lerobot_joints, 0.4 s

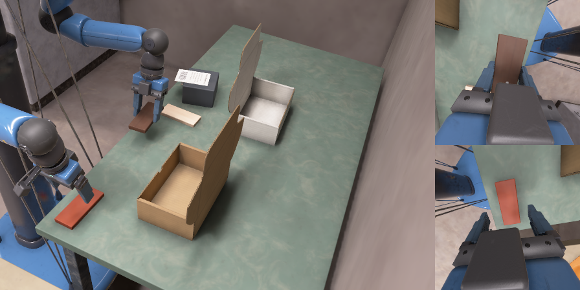R joints 7 -29 125 15 -97 -91, 262 -179 86, 2 26 -97, 100 -7 0, 85. L joints 2 -25 123 16 -98 -87, 280 163 86, 1 -27 -96, -100 -4 1, 54. Torso joints 774. Base. Camera 777 -708 888, -21 71 -67, 92 37 9
{"right_j1.pos": 6.6, "right_j2.pos": -28.6, "right_j3.pos": 125.2, "right_j4.pos": 15.0, "right_j5.pos": -96.9, "right_j6.pos": -90.9, "right_grip.pos": 91, "left_j1.pos": 1.8, "left_j2.pos": -25.2, "left_j3.pos": 123.1, "left_j4.pos": 15.5, "left_j5.pos": -97.7, "left_j6.pos": -87.2, "left_grip.pos": 57, "t1.pos": 774.1, "forward.pos": 0.0, "left.pos": 0.0, "turn_left.pos": 0.0}

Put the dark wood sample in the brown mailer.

{"right_j1.pos": 6.6, "right_j2.pos": -28.5, "right_j3.pos": 125.0, "right_j4.pos": 15.0, "right_j5.pos": -96.9, "right_j6.pos": -90.9, "right_grip.pos": 91, "left_j1.pos": -4.1, "left_j2.pos": -20.8, "left_j3.pos": 121.2, "left_j4.pos": 15.5, "left_j5.pos": -98.7, "left_j6.pos": -81.3, "left_grip.pos": 47, "t1.pos": 774.1, "forward.pos": 0.0, "left.pos": -0.1, "turn_left.pos": 0.0}
